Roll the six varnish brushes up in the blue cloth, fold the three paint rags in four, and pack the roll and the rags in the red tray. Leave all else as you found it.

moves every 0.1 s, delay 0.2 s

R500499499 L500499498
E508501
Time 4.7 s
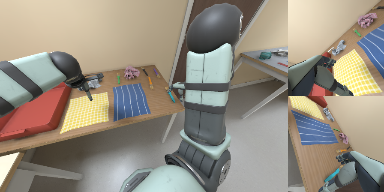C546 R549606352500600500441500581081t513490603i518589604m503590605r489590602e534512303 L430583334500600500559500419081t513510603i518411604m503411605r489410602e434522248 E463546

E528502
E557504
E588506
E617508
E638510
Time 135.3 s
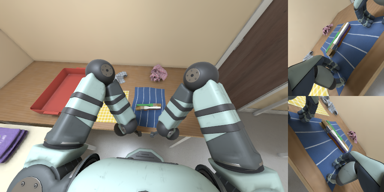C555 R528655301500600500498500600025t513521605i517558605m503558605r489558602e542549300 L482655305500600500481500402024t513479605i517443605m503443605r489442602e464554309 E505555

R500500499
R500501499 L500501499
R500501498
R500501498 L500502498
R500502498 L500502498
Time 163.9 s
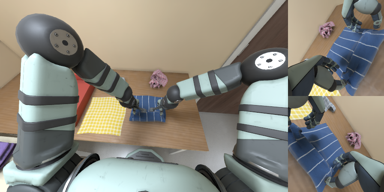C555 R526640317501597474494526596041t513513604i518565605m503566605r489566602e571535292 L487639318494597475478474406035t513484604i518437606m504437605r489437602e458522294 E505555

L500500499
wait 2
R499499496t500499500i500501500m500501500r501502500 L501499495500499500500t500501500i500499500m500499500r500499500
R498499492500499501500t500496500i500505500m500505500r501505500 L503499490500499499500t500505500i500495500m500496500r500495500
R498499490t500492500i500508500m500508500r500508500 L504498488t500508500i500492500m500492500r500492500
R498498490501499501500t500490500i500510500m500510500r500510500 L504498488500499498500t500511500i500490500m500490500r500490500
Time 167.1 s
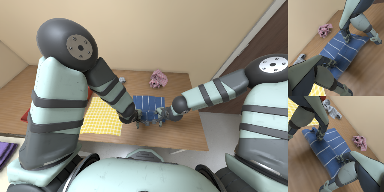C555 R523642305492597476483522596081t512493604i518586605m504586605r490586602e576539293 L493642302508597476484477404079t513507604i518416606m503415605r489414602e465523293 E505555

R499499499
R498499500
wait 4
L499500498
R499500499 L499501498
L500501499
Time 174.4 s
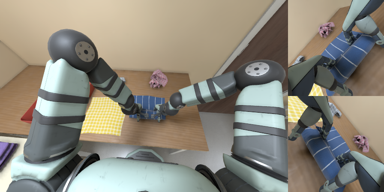C555 R522649314492597476483522596080t512493604i518586605m504586605r490586602e576545295 L493648315508597476484478404080t513507604i518415606m503412605r489414602e461529299 E505555

Lm501501500
hold
Li500498498
Li500497498
Li500497498
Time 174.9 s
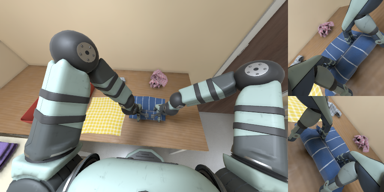C555 R522649314492597476483522596080t512493604i518585605m504586605r490586602e576545295 L493648315508597476484477404079t513506604i517416606m503414605r489414602e461530299 E505555

R499501499502500501500 L499502499502500500500i500496497
R500503498506500501500 L499503498506500499500i501494497
R500503498509500501500 L500503498508499498500
R500503498509500502500 L500504498509499498500i500499500
R500504498510501502500 L500505498511500499500i500502502
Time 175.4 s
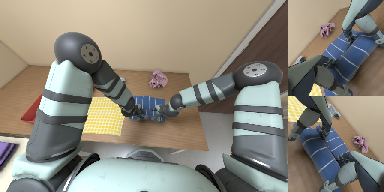C555 R522650314491598482483517597080t512493604i518585605m504586605r490586602e576546296 L493649314509598481484483403081t513506604i518413604m504414605r489414602e463531300 E505555

R500505498511501502500 L500505498511500499500i500503502e517515503
R500504498511501502500 L500505498511499498500e511519507
R500504498510500502500 L499505499511499498500e511523508
R499504499510500502500 L498505499510499499500e514523506
R499504499509500502500 L500504498508500499500e517522502
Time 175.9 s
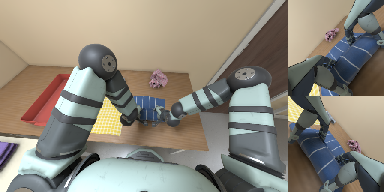C555 R522652314487599501483497599080t512493604i518585605m504586605r490586602e576551297 L493652315512599501485503401080t513506604i518414605m504414605r489414602e471538301 E505555

R499502498505500501500 L501502498506500499500e513515501
R500500499502501500500
R499500499
hold
hold
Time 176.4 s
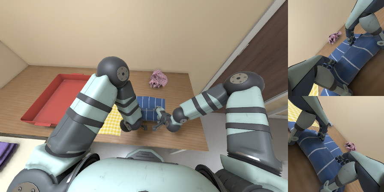C555 R522653314485598512484486598080t512493604i518585605m504586605r490586602e578557298 L493653315514598512485514402080t513506604i518414605m504414605r489414602e477547302 E505555

hold
hold
R499499500t500502500i500498500m500499500r500498500 L500500499t500499500m500502500r500501500
Rt500505500i500495500m500496500r500495500 L500500500t500495500i500503500m500505500r500505500e489502506
R499499501t500508500i500492500m500492500r500492500 L499500500t500492500i500507500m500508500r500508500e484503509
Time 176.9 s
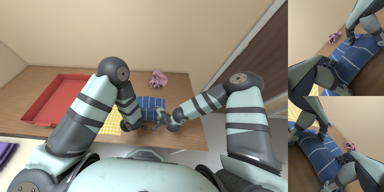C555 R522653314486598512484486598080t512493604i518585605m504586605r490586602e578557298 L493653315514598512485514402080t513506604i518414605m504414605r489414602e478547302 E505555

Rt500510500i500490500m500490500r500490500 L499500500t500490500i500509500m500511500r500510500e487502507
R499500501t500511500i500489500m500489500r500489500 L499500500t500490500i500510500m500512501r500510500e487502506
Rt500512500i500488500m500489500r500489500 L500500500t500489500i500511500m500512500r500511500e487503506
R499500501t500512500i500487500m500489500r500489500 L500500500t500488500i500511500m500512500r500511500e487503506
Rt500512500i500487500m500489500r500489500 L499501500t500489500i500511500m500512500r500511500e489503505
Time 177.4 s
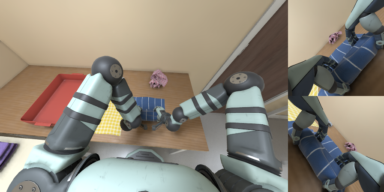C555 R522653316486598512484486598057t512504605i518574605m504573605r490572602e578557298 L493653316514598512485514402057t513495605i518425606m504426605r489427602e472548305 E505555

R500501501t500501500i499499500m500498500r500497500 L499501500t500501500i500511500m500503500r500505500e490502504
R500501501t500506500i499497500r500499500 L499503500t500498500i499500500r500501500e495501502
Rt500508499i499495499m500499499 L499504499499500500500t500493499i499501499m500503499r500501500e497502501
Lt500491499
Rm500497499r500499500
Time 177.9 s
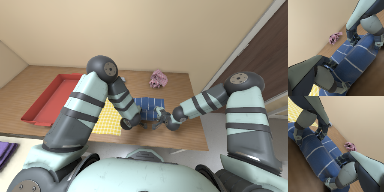C555 R522654316486598512484486598046t513510605i518570605m504566606r490563602e578557298 L493653317514598512485514402049t513494605i518432606m504432606r489437602e468549307 E505555

Rt500507500i500494500 Lt500492500i500503500m499505500
Li500503500
Rr500499500 Lt500491500i500504500r500502500
Lt501490499i500504500m500506499
Lt501489499i500505500
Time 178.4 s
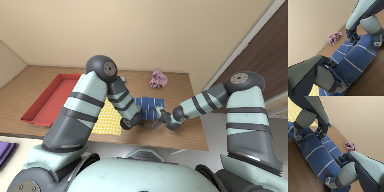C555 R522653317486598512484486598045t513510605i518570605m504566605r490562602e578557298 L493653317514598512485514402045t512490604i518434605m504432605r489438602e467549307 E505555

Lt501487499i500505500m500507500r500502499
Li499506500m500506500
Li499506499
Lm500507499
Lt501487498
hold
Li500503500m499508499
hold
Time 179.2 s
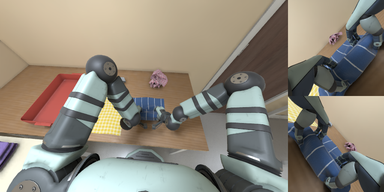C555 R522653317486598512484486598046t513510605i518570605m504566605r490562602e578557299 L493652317514598512485514402041t513489605i518438605m504433605r489441601e467549307 E505555

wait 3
R499499500 L499502499
R499498500t499503501i500498501m500502501r500504501 L499501499t500492500i500498501m500503500r500495502
R499497499t499491501i500509501m500512501r500516502 L499500499t500507501i500485502m500490501r500484502
R499497499t499481499i500516500m500521500r500521501 L499499498t500519500i500475500m500481501r501478501
R499498499500500500500t500480498i500517498m500520499r500521499 L499499498499500500500t500522498i500478498m500478499r501478500
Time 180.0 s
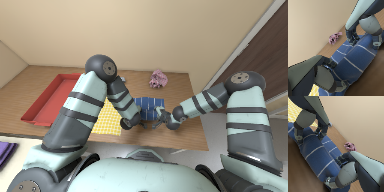C555 R522653317486598511484486598047t513510605i518571606m504568606r490564603e578556298 L493652317514598512485514402041t513489605i518437606m504433606r489438603e467548307 E505555

R499498499499501500500r500514498 L500498499498501500500i500485496r500484498
R499498499498501500500 L500499499498501500500i500495498m500494498
R499499500498501499500 L499500499498501500500m500499500
R500500499497502499500 L500500499497501501500t500501500i500497499
L500499499497501501500r500499500
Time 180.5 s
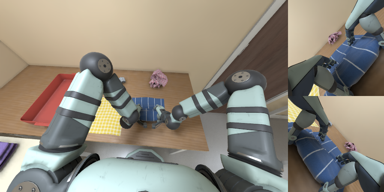C555 R522652316486599509485489598081t513490603i518589604m504589605r489589602e578555298 L493652317514599509484511402081t513510603i518414605m504410605r489411602e464546307 E505555

R499499499498502500500 L500499499497501500500
R499499499497502500500 L500500499498501500500
R499499499497501499500 L500500499498501500500
R500500499498501499500 L500500499497501500500
R499500498498502500500 L500500500497501501500
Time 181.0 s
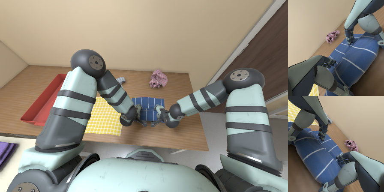C555 R522652316487599505488494599081t513489603i518589604m504590605r489590602e576554298 L493652317513599504482506402081t513511603i518411604m504410605r489410602e459545307 E505555

R499500498498502500500 L500501500498501501500
L500500499499501500500
R500499499499500500500
hold
hold
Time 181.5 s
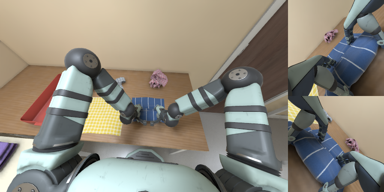C555 R522652316487599502491497600081t513489603i518589604m504590605r489590602e574553299 L493652317512599499480502402081t513511603i518411604m504410605r489410602e455544308 E505555

hold
R500500499 L500501499
R500502499 L500502499
R500503499 L500502499
R500502499 L500502499
R500502499 L500503499
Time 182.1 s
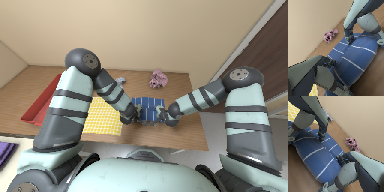C555 R522653316487599501491498600081t513489603i518589604m504590605r489590602e574553299 L493653317512599499480502402081t513511603i518411604m504410605r489410602e455544308 E505555

R499503498 L500503499
R499503498 L500502499
R500502499500500499500 L500502499
R500501499 L500502499
hold
